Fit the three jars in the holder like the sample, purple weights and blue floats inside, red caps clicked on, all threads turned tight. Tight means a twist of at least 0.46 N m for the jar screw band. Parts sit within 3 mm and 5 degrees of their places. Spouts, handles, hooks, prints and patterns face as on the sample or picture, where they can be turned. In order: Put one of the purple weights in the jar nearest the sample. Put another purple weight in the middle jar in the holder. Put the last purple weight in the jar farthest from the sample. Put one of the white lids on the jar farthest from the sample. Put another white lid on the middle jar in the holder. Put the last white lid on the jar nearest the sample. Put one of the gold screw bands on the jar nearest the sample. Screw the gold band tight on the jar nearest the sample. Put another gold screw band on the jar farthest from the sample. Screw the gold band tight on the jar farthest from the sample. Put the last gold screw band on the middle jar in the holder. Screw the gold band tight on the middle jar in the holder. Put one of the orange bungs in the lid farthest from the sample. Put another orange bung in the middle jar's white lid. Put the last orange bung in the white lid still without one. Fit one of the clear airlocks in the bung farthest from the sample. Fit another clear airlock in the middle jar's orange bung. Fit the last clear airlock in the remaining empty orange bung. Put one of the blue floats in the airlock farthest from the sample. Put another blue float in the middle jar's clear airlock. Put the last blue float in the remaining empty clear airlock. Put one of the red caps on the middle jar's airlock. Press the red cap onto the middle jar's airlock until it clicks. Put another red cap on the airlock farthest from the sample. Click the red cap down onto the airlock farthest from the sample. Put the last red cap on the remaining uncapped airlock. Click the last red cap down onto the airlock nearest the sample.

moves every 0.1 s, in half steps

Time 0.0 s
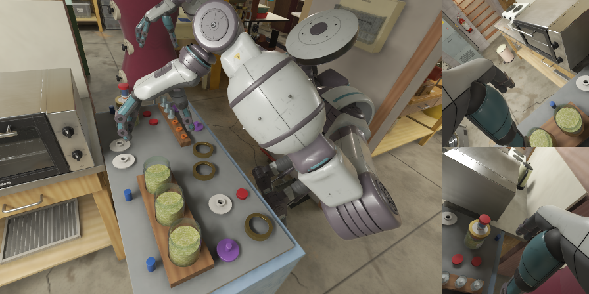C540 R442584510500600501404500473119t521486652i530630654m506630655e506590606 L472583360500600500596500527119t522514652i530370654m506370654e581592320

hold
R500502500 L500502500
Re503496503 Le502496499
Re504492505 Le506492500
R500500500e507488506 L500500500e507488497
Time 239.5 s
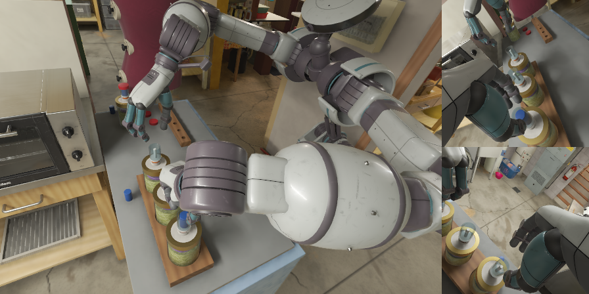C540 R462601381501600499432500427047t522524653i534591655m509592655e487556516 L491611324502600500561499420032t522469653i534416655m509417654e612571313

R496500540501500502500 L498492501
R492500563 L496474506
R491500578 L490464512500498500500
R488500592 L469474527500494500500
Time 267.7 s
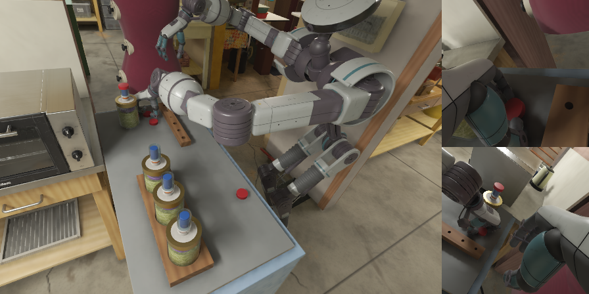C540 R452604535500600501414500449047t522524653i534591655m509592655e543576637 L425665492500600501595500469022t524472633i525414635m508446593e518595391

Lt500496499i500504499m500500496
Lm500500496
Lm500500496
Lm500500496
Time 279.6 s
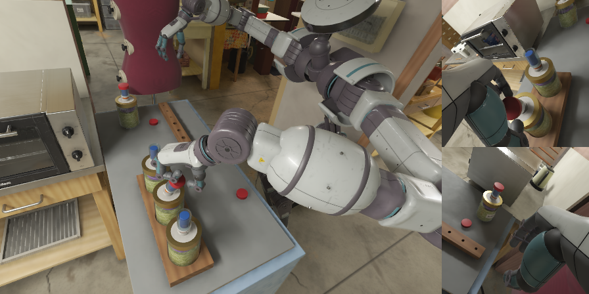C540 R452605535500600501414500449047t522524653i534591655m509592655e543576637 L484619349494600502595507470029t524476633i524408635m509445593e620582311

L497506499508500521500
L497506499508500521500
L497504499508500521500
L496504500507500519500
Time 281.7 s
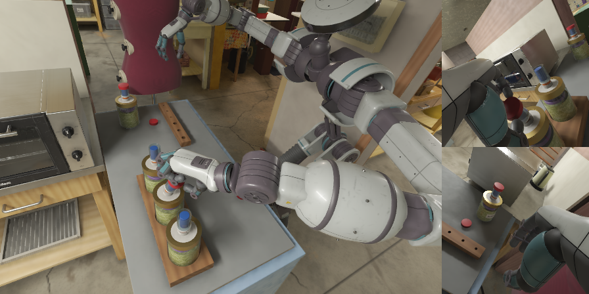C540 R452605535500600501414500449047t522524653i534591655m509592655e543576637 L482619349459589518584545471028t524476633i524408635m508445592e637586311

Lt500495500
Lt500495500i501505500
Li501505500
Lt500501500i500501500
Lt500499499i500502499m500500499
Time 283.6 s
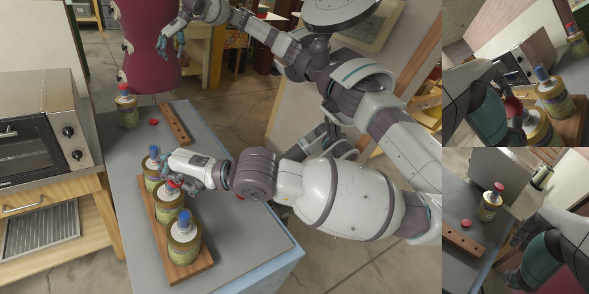C540 R452604535500600501414500449047t522524653i534591655m509592655e543576637 L481619349463591516586541470020t524470633i525414635m508444579e635586311

L491496504492498484500
L491496505491498482500e466488500
L489496506490500480500e460486500
L487496505490500480500e456486502
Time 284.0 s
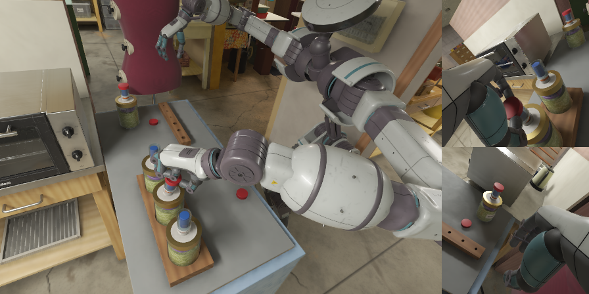C540 R452604535500600501414500449047t522524653i534591655m509592655e543575637 L480618350474596511591529469020t524470633i525414635m508444579e627584311

L487496505492500479500
L488496507492500479500
L489498504491500482500
L489498506492500484500
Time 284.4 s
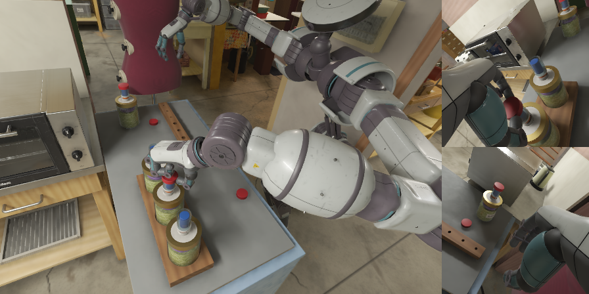C540 R452605535500600501414501449047t522524653i534591655m509592655e543575637 L478618350489599505594512467020t524470633i525414635m508444579e617582312

L491498504492500484500
L491498504492500486500
L493498503493500488500
L497500503
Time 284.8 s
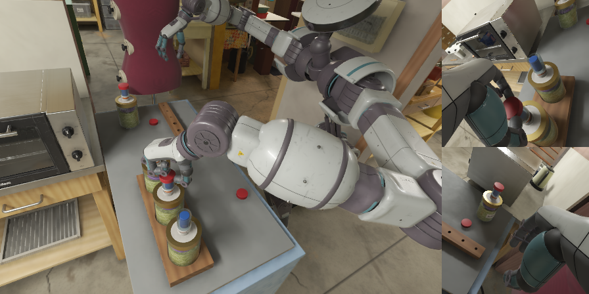C540 R452605535500600501414501449047t522524653i534591655m509592655e543575637 L477618351499600500594501467020t524470633i525414635m508444579e610580313

L499502503
L500504500
L500506500
hold
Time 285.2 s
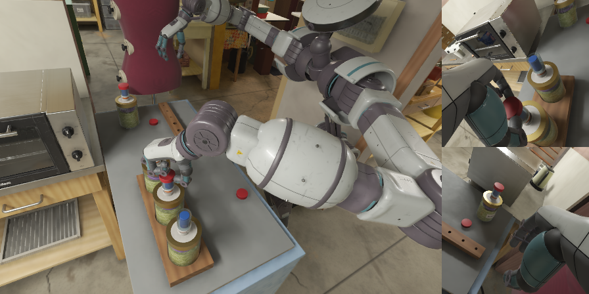C540 R452604535500600501414500449047t522524653i534591655m509592655e543575637 L477618351499600500594501467020t524470633i525414635m508444579e609580313

hold
Lt501497500i501505499
Lt500499500i500502500
Lt500501500i500499500
hold
Lt500501500
Lt500502500i500499500
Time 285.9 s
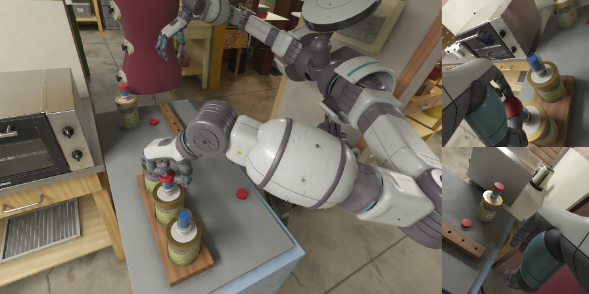C540 R452604536500600501414500449047t522524653i534591655m509592655e543575637 L477619351499600500594501467022t524471633i525413635m508444579e609580313

Lt500504500i500497500
Lt500505501i499495500
Lt500503500m500500501
Lt500501500m500501506
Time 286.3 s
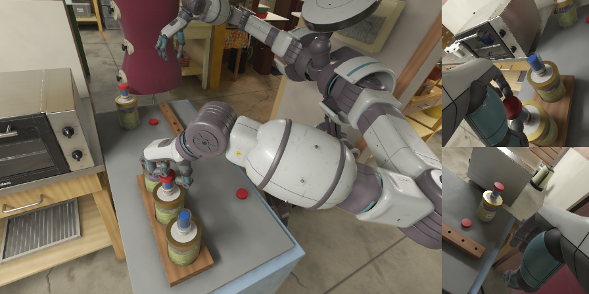C540 R452605535500600501414500449047t522524653i534591655m509592655e543575637 L477619351499600500594501467029t524475633i525408635m508444579e609581313

Lm500500507
L498504501i500501500m500500507
L497508499t500499500i500502500m500501509
L497504499t500495500i501505500
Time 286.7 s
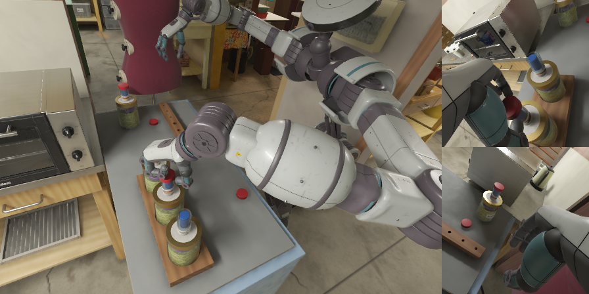C540 R452604535500600501414500449047t522524653i534591655m509592655e543575637 L476620351499600500594501467029t524475633i525408635m508444587e609581313

L500496500t500492500i501508500
Lt500489500i501510500
Lt500502500i501510500
Lt501497499i501505498m500500499
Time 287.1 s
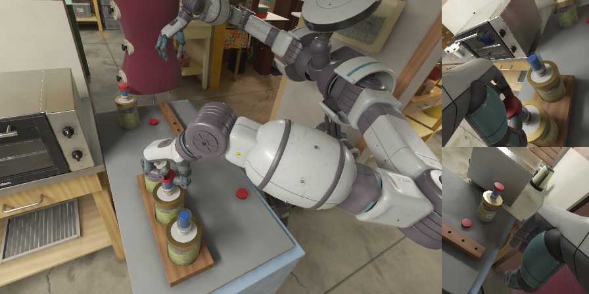C540 R452604535500600501414500449047t522524653i534591655m509592655e543575637 L476619351499600500594501467020t524471634i525415636m508446593e609581313

Lt501490496i502510495m500501496
Lt502481494i503513493
Lt501483494i502513494m500500496
L500500500t501481494i502517493m500500496
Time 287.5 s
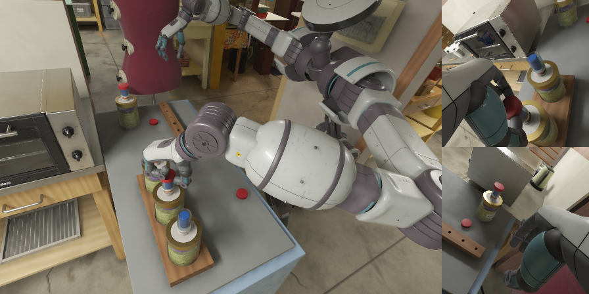C540 R452604535500600501414500449047t522524653i534591655m509592655e543575637 L476619351499600500594501467019t524470633i526416635m508446589e609581313

L498502501m500500496
L500506500m500500496
L500510500t502482494m500500496
L500516500
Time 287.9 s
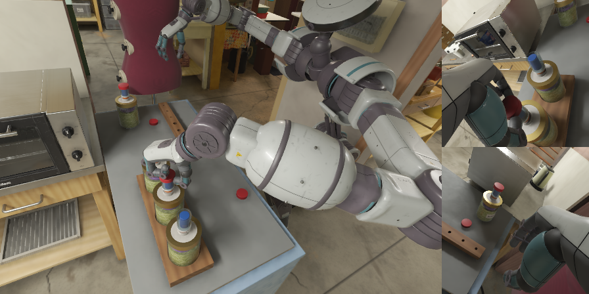C540 R452604536500600501414500449047t522524653i534591655m509592655e543575637 L476620351499600500594501467018t524470633i525416635m508446584e609581313

L498522501m500500496
L499528498
L499530498
L499532498i503516494m500498498
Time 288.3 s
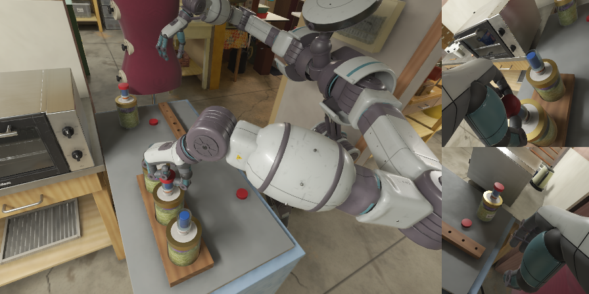C540 R452604536500600501414500449047t522524653i534591655m509592655e543575637 L476621351499600500594501467017t524469632i526417634m508446579e609582313

L498538501e502504499
L498542501e502504499
L501542502t501483495i503515494e502506499
L503542503
